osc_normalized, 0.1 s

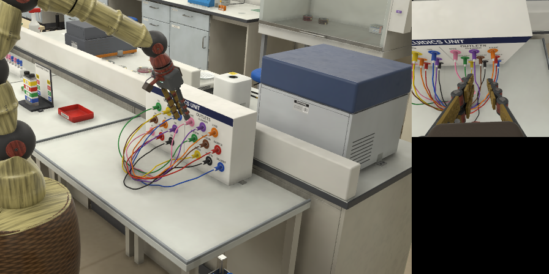R 574 -115 266, 42 -1 -91, 1 -100 1, 29. Base. Camera -499 -1369 889, 63 67 -39, 74 -67 4

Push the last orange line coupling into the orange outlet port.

[-0.082, 0.054, 0.043, 0.005, -0.129, 0.004, -0.05, 0.000, 0.000, 0.000]
